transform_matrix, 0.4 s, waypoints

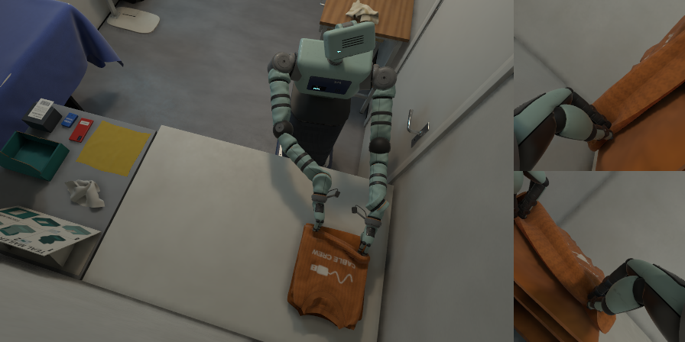R 785 24 87, 54 -1 -84, 84 -1 54, 0, tips 11 33 105, 17 41 105, 3 41 106. L 848 208 79, 58 -8 -81, -80 11 -59, 0, tips 12 -31 106, 18 -41 105, 3 -42 106. Base. Camera 1127 -180 1315, -41 -6 -91, -17 99 1
right matrix: 0.015 0.841 0.541 0.785 1.000 -0.011 -0.009 0.024 -0.001 0.541 -0.841 0.087; gripper: 0.000; thumb: 0.011 0.033 0.105; index: 0.017 0.041 0.105; middle: 0.003 0.041 0.106
left matrix: -0.137 -0.801 0.583 0.848 -0.991 0.109 -0.084 0.208 0.004 -0.589 -0.808 0.079; gripper: 0.000; thumb: 0.012 -0.031 0.106; index: 0.018 -0.041 0.105; middle: 0.003 -0.042 0.106
base: 0.000 0.000 0.000

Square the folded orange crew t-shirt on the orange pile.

right matrix: 0.015 0.841 0.541 0.785 1.000 -0.012 -0.009 0.023 -0.001 0.541 -0.841 0.086; thumb: 0.015 0.055 0.096; index: 0.016 0.028 0.099; middle: 0.004 0.034 0.101
left matrix: -0.138 -0.801 0.583 0.845 -0.990 0.109 -0.084 0.209 0.004 -0.589 -0.808 0.081; thumb: 0.015 -0.059 0.095; index: 0.016 -0.029 0.099; middle: 0.004 -0.033 0.101
